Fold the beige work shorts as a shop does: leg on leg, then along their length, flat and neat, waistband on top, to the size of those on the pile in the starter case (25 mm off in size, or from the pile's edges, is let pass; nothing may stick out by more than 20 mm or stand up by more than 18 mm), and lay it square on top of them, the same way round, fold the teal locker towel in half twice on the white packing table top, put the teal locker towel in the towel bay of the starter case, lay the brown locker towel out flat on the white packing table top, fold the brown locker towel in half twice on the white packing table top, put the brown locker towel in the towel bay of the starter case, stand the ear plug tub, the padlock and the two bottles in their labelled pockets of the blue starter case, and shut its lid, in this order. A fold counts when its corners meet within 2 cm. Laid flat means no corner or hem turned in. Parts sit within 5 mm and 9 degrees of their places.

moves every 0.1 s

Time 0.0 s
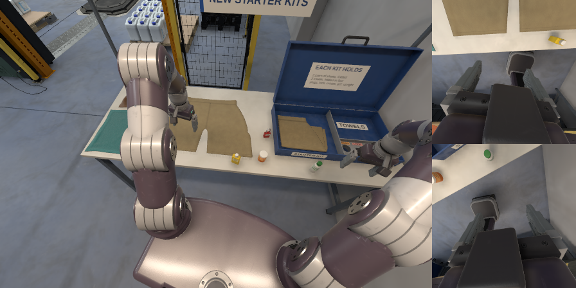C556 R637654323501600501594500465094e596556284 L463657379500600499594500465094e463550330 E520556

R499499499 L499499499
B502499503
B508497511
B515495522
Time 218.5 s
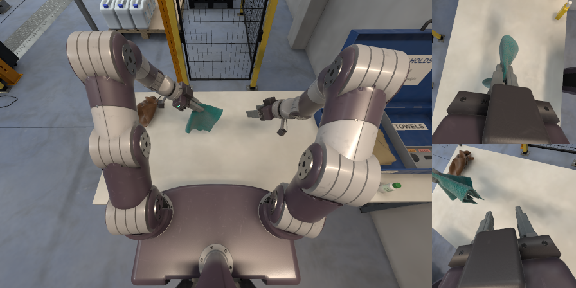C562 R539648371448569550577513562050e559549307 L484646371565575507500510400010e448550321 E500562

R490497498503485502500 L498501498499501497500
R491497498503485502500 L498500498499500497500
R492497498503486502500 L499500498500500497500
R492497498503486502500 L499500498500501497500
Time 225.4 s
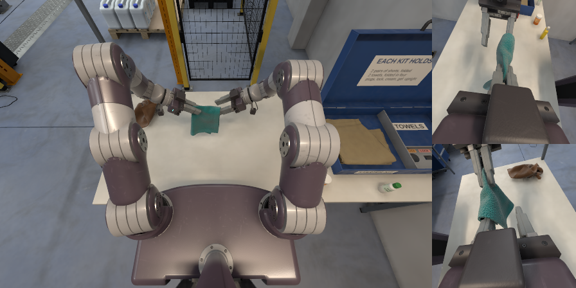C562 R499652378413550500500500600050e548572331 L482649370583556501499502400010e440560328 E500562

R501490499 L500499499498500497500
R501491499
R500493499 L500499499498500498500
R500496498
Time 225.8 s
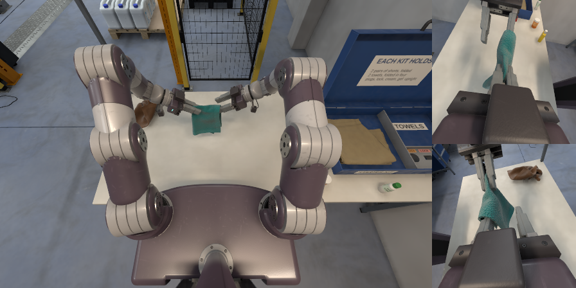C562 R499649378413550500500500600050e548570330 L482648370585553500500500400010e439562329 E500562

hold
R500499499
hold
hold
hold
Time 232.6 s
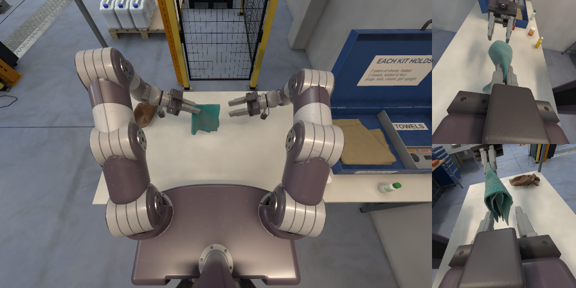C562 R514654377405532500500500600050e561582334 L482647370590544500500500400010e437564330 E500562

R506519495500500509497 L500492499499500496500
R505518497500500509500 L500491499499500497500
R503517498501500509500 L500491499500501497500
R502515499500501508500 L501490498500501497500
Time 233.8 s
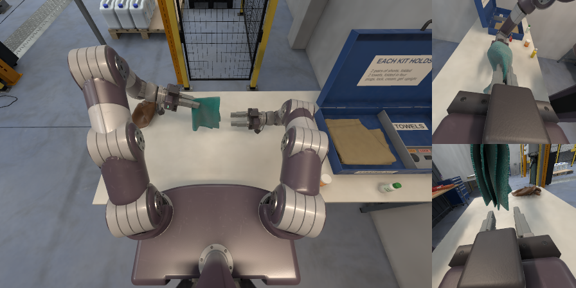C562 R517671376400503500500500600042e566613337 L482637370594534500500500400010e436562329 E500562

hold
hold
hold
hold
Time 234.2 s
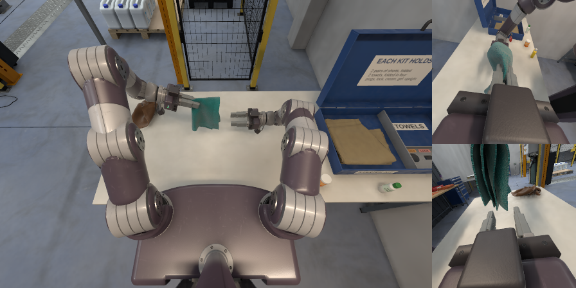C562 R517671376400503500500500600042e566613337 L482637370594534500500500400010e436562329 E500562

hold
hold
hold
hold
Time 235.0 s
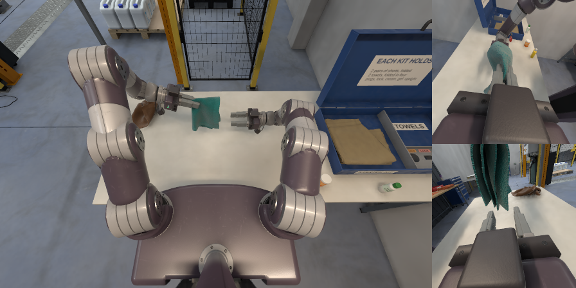C562 R517671376400503500500500600042e566613337 L482637370594534500500500400010e436562329 E500562

hold
hold
R496499500
R491500501
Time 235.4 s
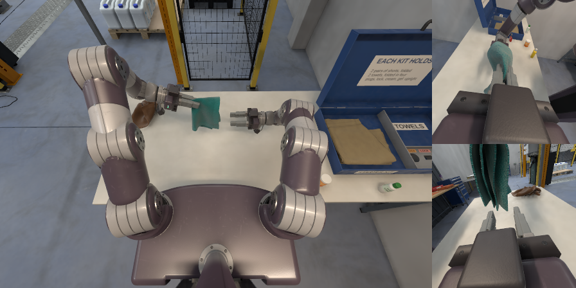C562 R516671376400503500500500600042e565613337 L482637370594534500500500400010e436562329 E500562

R487500501
R485500501
R484500501
R483500500
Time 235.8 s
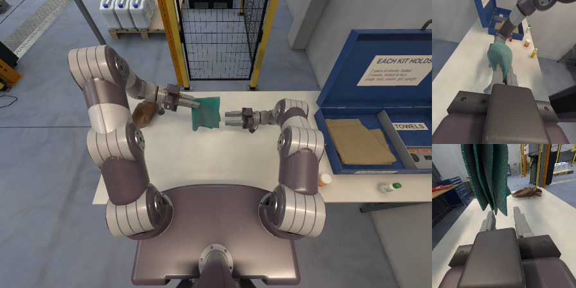C562 R509671377400503500500500600042e561613338 L482637370594534500500500400010e436562329 E500562

R482500499
R482500499
R484499499
R485499499
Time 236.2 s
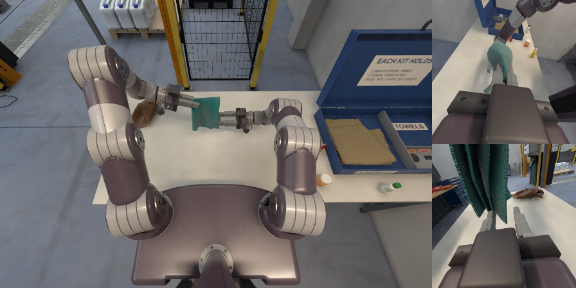C562 R502671377400503500500500600042e556613339 L482637370594534500500500400010e436562329 E500562

R487499499
R490499499
R495499499
hold
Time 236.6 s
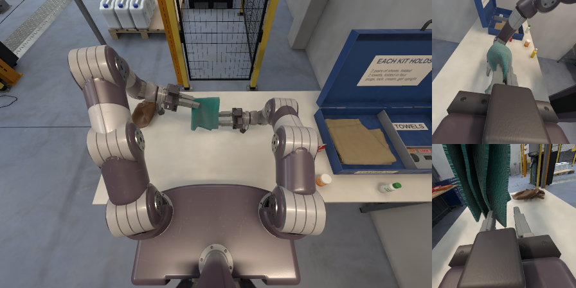C562 R498671377400503500500500600042e553612339 L482637370594534500500500400010e436562329 E500562

hold
R500499499500500500486
hold
hold
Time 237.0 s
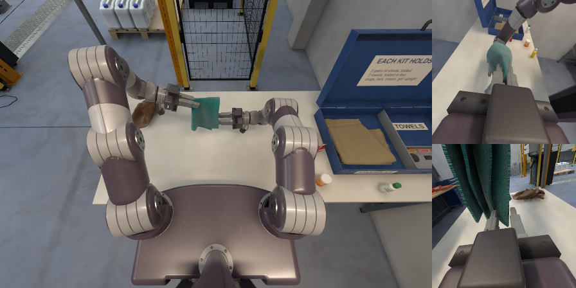C562 R498671377400503500500500600028e553612339 L482637370594534500500500400010e436562329 E500562

hold
R500499498500500500490
R500499499500500500490
R501499499500500500495
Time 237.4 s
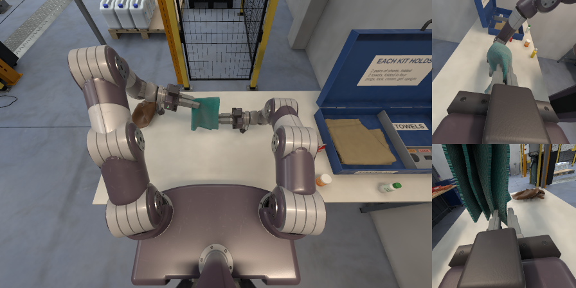C562 R498671377400503500500500600013e553612339 L482637370594534500500500400010e436562329 E500562

hold
hold
hold
R500499499501500500494
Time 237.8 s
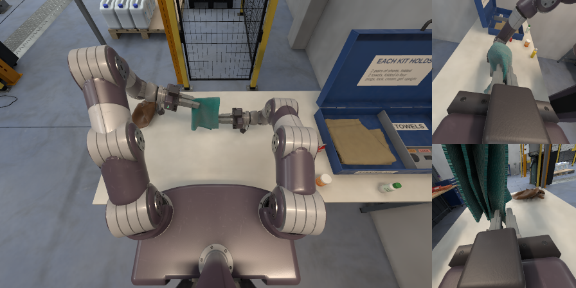C562 R498671377400503500500500600004e553612339 L482637370594534500500500400010e436562329 E500562

R500499499501500500494
R500499499500500500495
hold
hold
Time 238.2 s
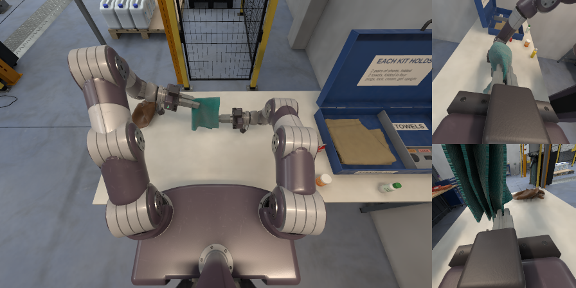C562 R498671377400503500500500600003e553612339 L482637370594534500500500400010e436562329 E500562

hold
hold
hold
hold
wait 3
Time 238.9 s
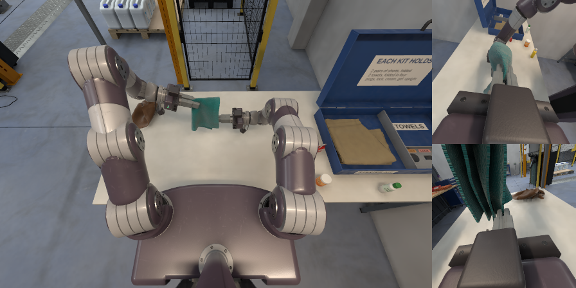C562 R498671377400503500500500600003e553612339 L482637370594534500500500400010e436562329 E500562

R501502494500500498500 L500504492
R503504489500500497500 L500510486500500501500
R504505486500500496500 L500513482500500502500
R504506485500499495500 L501515480
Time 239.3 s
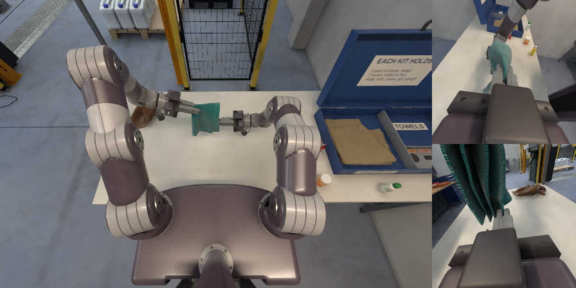C562 R499674373400508501501500600003e554610339 L482642364593536500500500400010e436562328 E500562

R504507485500499495500 L501516480500501502500
R504507485500500495500 L500517480499501503500
R504507483500500494500 L500517478499501503500
R504506483500499493500 L500518477500500503500
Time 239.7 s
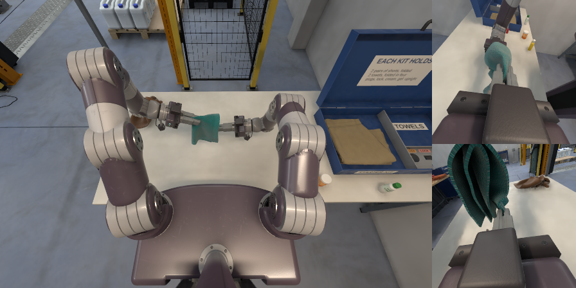C562 R501677366401516501501500600003e555606338 L482650355592539500500500400010e435563329 E500562

R504506482500499493500 L500518476500500503500
R504506482500499493500 L500518475499501503500
R503505481500499493500 L500518473499501503500
R503505480500499492500 L500519472500501503500
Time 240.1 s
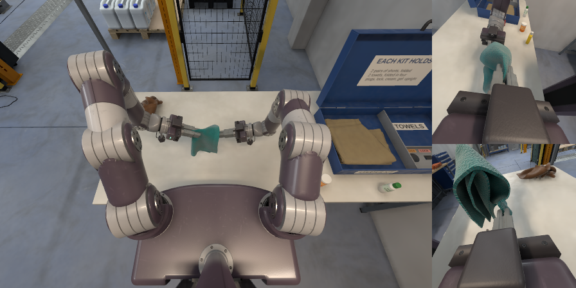C562 R502680359404527501501500600003e556600336 L482658344590543500500500400010e433566329 E500562

R503505481500500491500 L500519472500500503500
R503504483500500491500 L500518475499500503500
R502503487500499492500 L500517482499501503500
R502501493501499492500 L500517490499501503500
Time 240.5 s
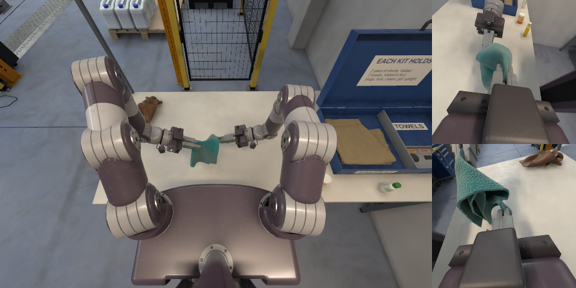C562 R504682353408539501501500600003e556594335 L482666336589546500500500400010e431570331 E500562

R501500502501499491500 L500515500499500503500
R501500509502500491500 L500514508499500504500
R501499516503500492500 L500514515498500504500
R501499519503500492500 L500514519498500503500
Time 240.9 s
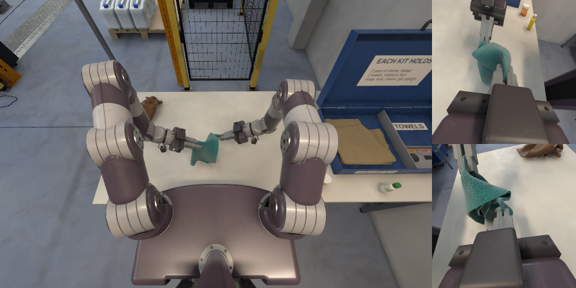C562 R504682358414550502501497600003e553589334 L482673340586550498499498400010e432575334 E500562

R501499520502500491500 L500514521499500503500
R501499520502501491500 L500514521499500504500
R500499519503501492500 L500516520498500504500
R500499518504500492500 L500517519498500504500
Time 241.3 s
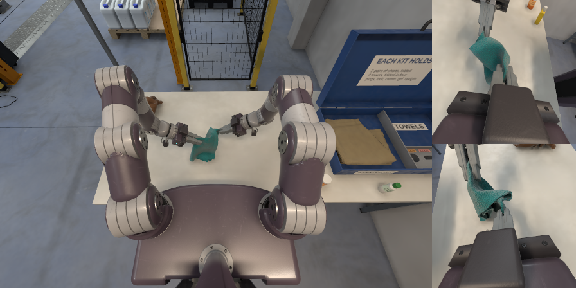C562 R504682367421561505501493600003e550585334 L482681350584555496499495400010e435580337 E500562

R500499518504501492500 L500519520499500504500
R499499518503501492500 L500519521499499504500
R499499518503501492500 L500519520499499504500
R500499517504501492500 L500518520499500504500
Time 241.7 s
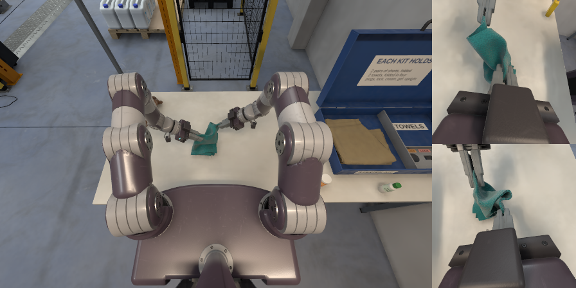C562 R504682375429570509501489599003e546583334 L482690359580559495499494400010e438588340 E500562

R500499516504501493500 L500516520499500504500
R500498516503501493500 L500515518499500504500
R499499515503501494500 L500514518499500504500
R499499515503501495500 L500513518499500504500
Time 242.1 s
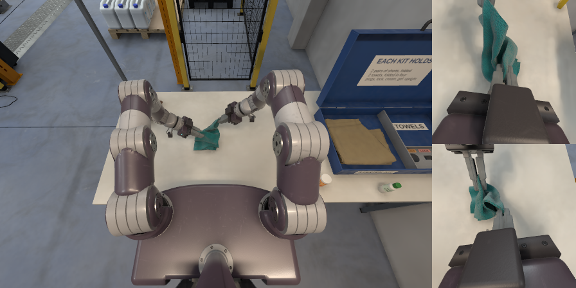C562 R503682382436576512501485599003e543582335 L482697368577563494499492400010e440596342 E500562

R499500514502501495500 L500511516499500504500
R499500513502501495500 L501510515499499504500
R499500511502501495500 L501510515499499503500
R499499512503501496500 L500509514500500503500
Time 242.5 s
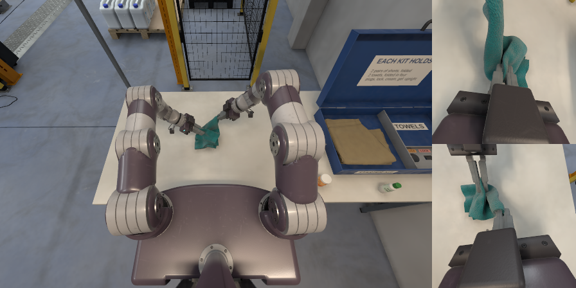C562 R503683388442580515501482598003e541582336 L482702375574567493499490400010e442602343 E500562

R499499511503500496500 L499507513500500503500
R499500509502500496500 L500507511499500503500
R499499508502501497500 L500506510
R499499507502501498500 L500505508500500502500
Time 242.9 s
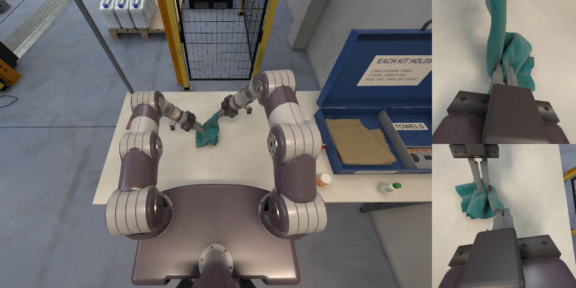C562 R502683393446582518501479598003e539583336 L482705380572569492499490401010e444608343 E500562

R500499503 L500503504
hold
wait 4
R501499499
hold
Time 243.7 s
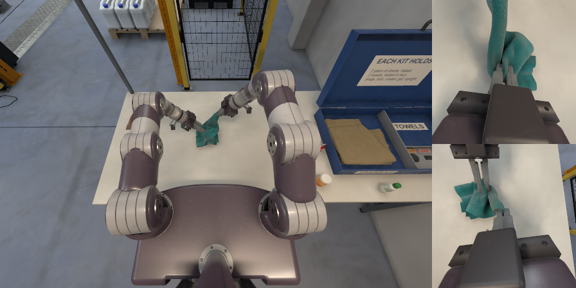C562 R502683393447583518501479598003e538584336 L482705381571570492499490401010e444609343 E500562

hold
hold
L501499498500499501530
hold
L501499499
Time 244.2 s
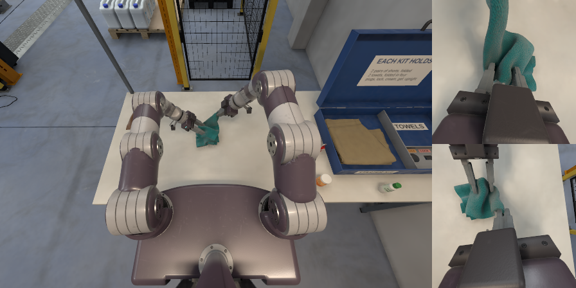C562 R502683393447583518501479598003e538584336 L482706381570571493500490400040e444609343 E500562

hold
L500499499
hold
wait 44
L498496499
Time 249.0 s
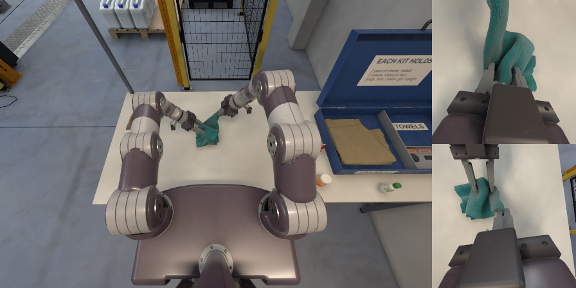C562 R502683393447583518501479598003e538584336 L482705381570571493500490401040e444609343 E500562

R501497499 L495492500
R501495499 L492488501
R501494498 L490485501
R501492497 L488485500
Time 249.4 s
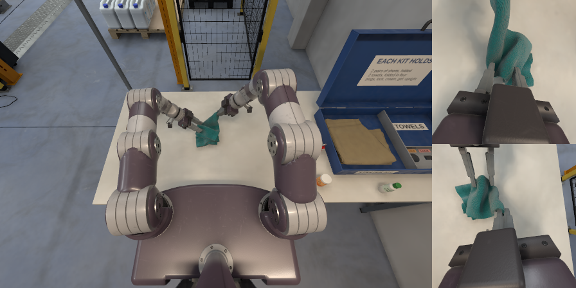C562 R503681393447583518501479598003e539582336 L478700382570571493500490400040e442605343 E500562

R502489497 L486485500
R502487496500500499500 L485487499500501499500
R503485495499500499500 L484490498501501498500
R505480494 L482493495502500496500
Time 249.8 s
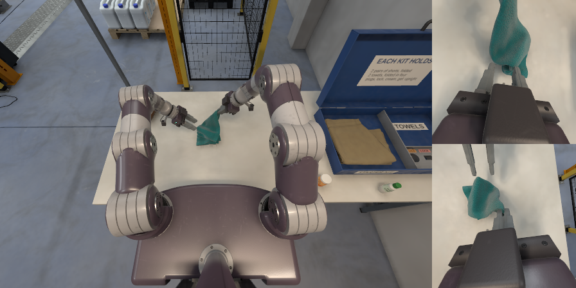C562 R504675391448583518501480598003e539577334 L471696382572569493499491400040e437602342 E500562

R507475491498500499500 L480495489503500495500
R509469488497500499500 L479496484503500494503
R511464486497500499500 L479496480503500493500
R511462484497499499500 L480497479504500493500
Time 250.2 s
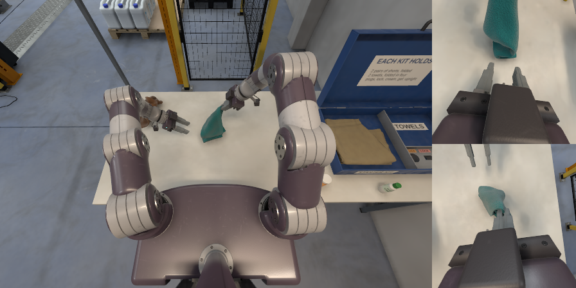C562 R508662387449585515501483599003e541566329 L461694375579562497499496400043e428600340 E500562

R511462483497499498500 L483497479504500493500
R509462483497500499500 L486497482503500493500
R507464483 L489498486501500495500
R507466483498499500500 L492498488500500496500
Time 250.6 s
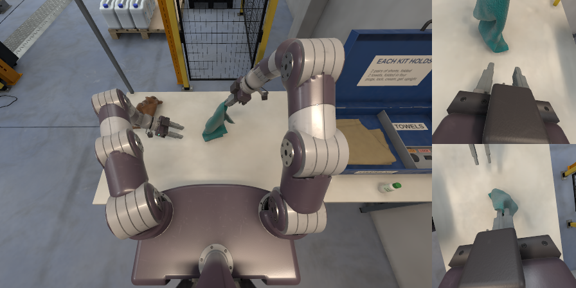C562 R512646380450586513501486599003e543553320 L455693368584554500500500400043e420601337 E500562

R506467483497499500500 L493497489500500497500
R505468484 L494497490500500497500
R505469484498500500500 L495498491500500497500
R504471484498500500500 L497498492500501497500
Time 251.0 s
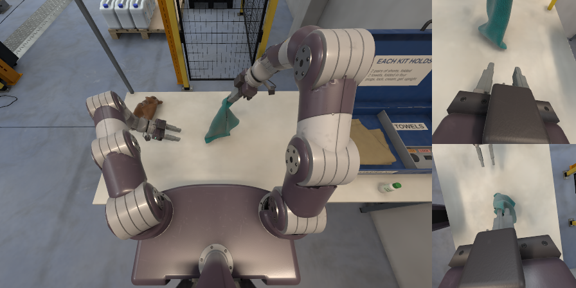C562 R514632373450586511501489599003e545544311 L453693364587550500500500400043e416602335 E500562

R503474484498499500500 L498498493500501497500
R503477486498499500500 L498499494500500498500
R502480488 L499499495500500498500
R501485491
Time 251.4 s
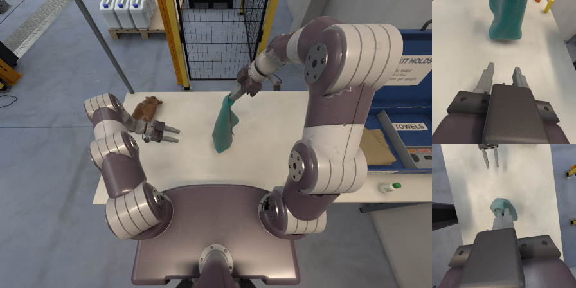C562 R514623368450586509501490600003e545539303 L452692363588547500499500400043e415603335 E500562

R501492496499500500500
hold
hold
hold
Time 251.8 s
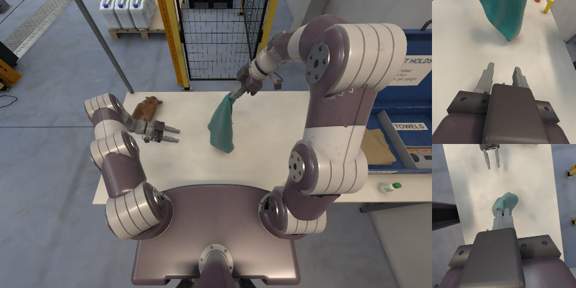C562 R514622367450586508501491600003e545538302 L452692363588547499499500400043e415603334 E500562

hold
R501499498
hold
R501495499e500497501 L501495499e500495501
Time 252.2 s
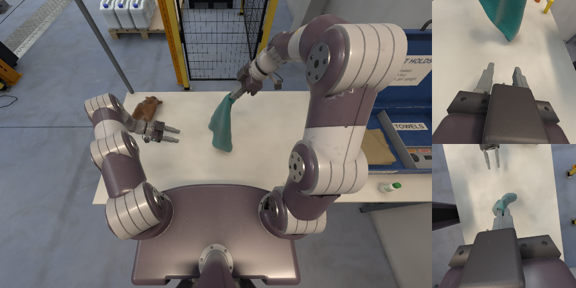C562 R514622367450586508501491600003e545538302 L452692363588547499499500400043e415603335 E500562

R501487499e500489501 L501487499e500488501
R501480499e500482501 L501479499e500481500
R501475498e500479500 L501474499e500476500
R501474498e500479500 L501474498e500476500
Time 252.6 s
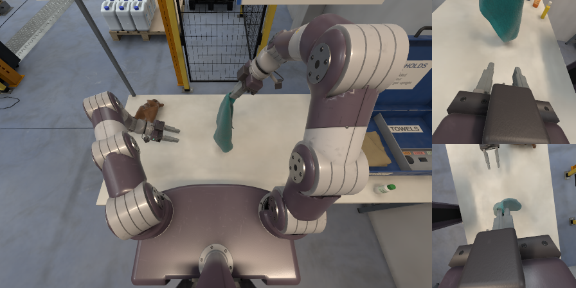C562 R515621367450586508501491600003e545539302 L452691363588547500499500400043e415603335 E500562

R501477499e500480501 L500478499e500480500
R501480499e500481502 L500480499e500482500
R500479499e500481501 L501479499e500481500
R500480498e500481501 L501480499e500481500
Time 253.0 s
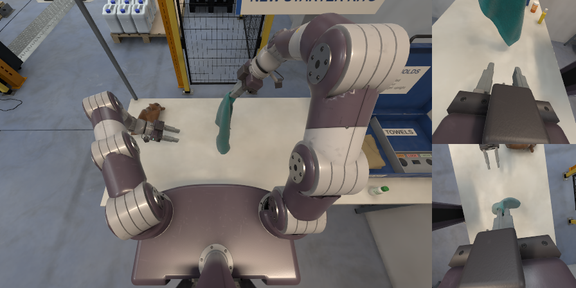C562 R514621367450586508501491600003e545539301 L452691362588547500499500400043e415602335 E500562

R501482498e500482502 L501482499e500484500
R501487498e500484504 L501487499e500489500
R501494499
hold
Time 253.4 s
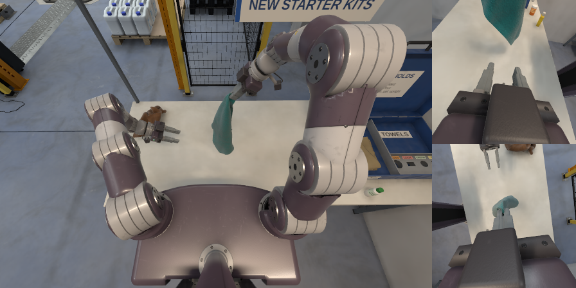C562 R514623367450586508501491600003e545538302 L452693363588547499499500400043e415603335 E500562

hold
L500498499
hold
hold
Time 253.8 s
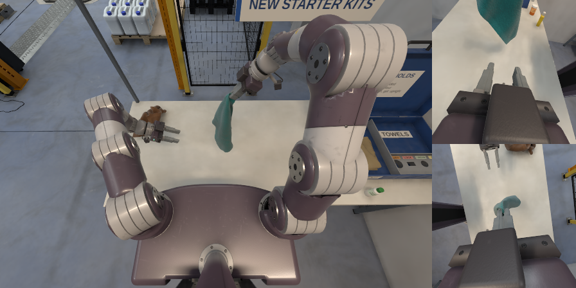C562 R514622367450586508501491600003e545538302 L452692362588547499499500400043e414603335 E500562

hold
hold
hold
hold
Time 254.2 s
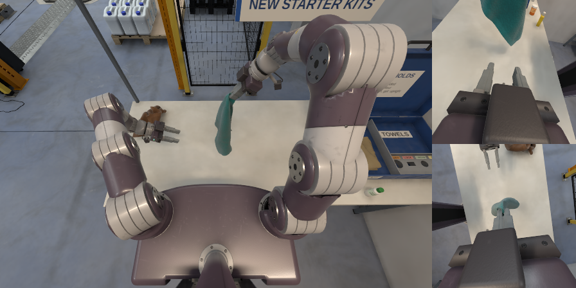C562 R514622367450586508501491600003e545538302 L452692362588547499499500400043e414603335 E500562

hold
hold
hold
hold
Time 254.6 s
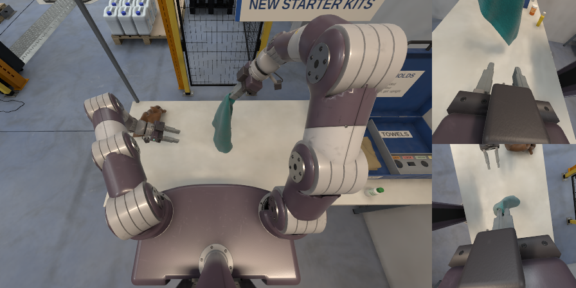C562 R514622367450586508501491600003e545538302 L452692362588547499499500400043e414603335 E500562

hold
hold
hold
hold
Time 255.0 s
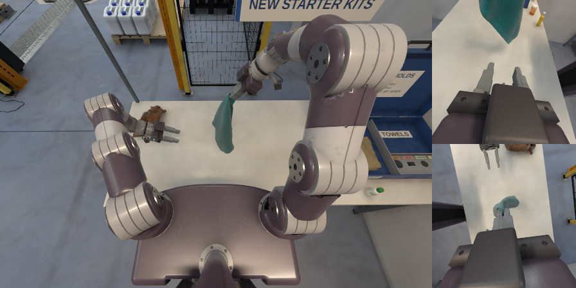C562 R514622367450586508501491600003e545538302 L452692362588547499499500400043e414603335 E500562

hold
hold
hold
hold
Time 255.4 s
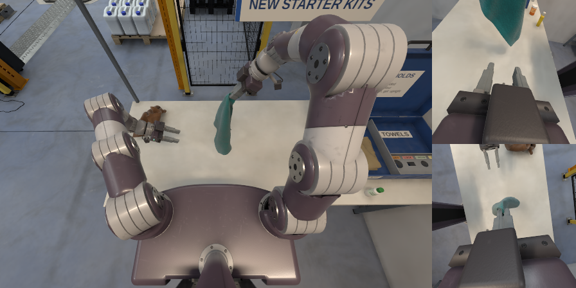C562 R514622367450586508501491600003e545538302 L452692362588547499499500400043e414603335 E500562

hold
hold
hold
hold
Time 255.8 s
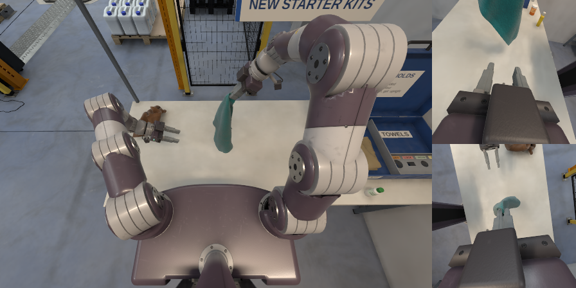C562 R514622367450586508501491600003e545538302 L452692362588547499499500400043e414603335 E500562

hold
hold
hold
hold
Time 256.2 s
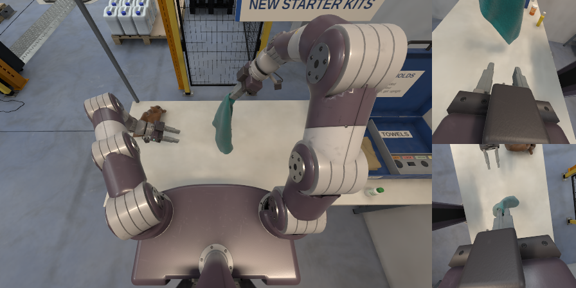C562 R514622367450586508501491600003e545538302 L452692362588547499499500400043e414603335 E500562

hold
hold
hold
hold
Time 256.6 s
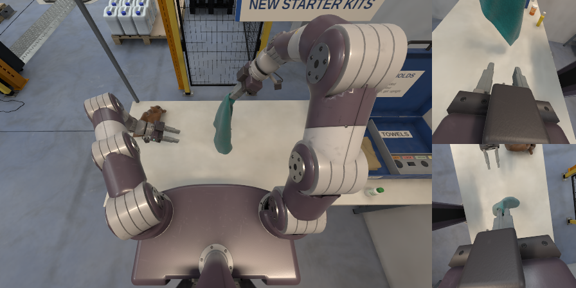C562 R514622367450586508501491600003e545538302 L452692362588547499499500400043e414603335 E500562

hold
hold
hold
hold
